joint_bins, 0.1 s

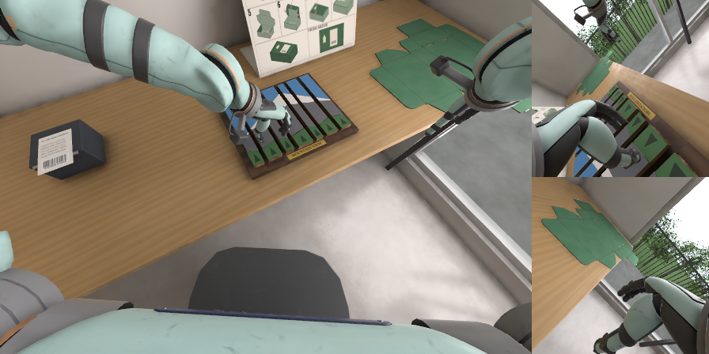R joints 131 93 -122 125 102 -103 151, 480 -382 922, 0 0 -100, 47 -88 0, 70, tips 12 -2 105, 20 81 105, 5 80 105. L joints 124 53 -110 118 83 -31 50, 470 2 879, 1 0 -100, -48 88 0, 43, tips 13 -12 105, 20 -68 105, 5 -67 105. Torso joints 153. Base. Camera 192 1 1240, 41 3 -91, 5 -100 -1

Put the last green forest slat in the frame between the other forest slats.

128 128 128 128 128 128 128 222 128 128 128 128 128 128 128 128 128 131 144 124 136 138 129 111 220 128 130 128 128 126 128 128 127 128 128 128 128 128
